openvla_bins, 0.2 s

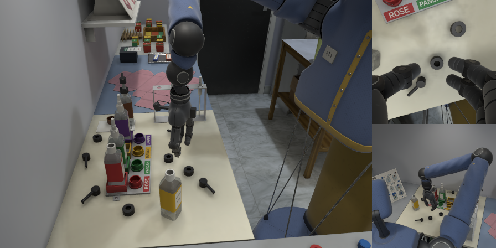R -19 71 942, -1 82 57, 28 -55 79, 42, tips 0 -33 177, 15 32 178, -15 32 178. Base. Camera 710, 0 -83 -55

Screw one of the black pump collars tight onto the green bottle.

144 152 143 128 128 128 71 128 128 128 128 128 128 128 128 128 128 128 128
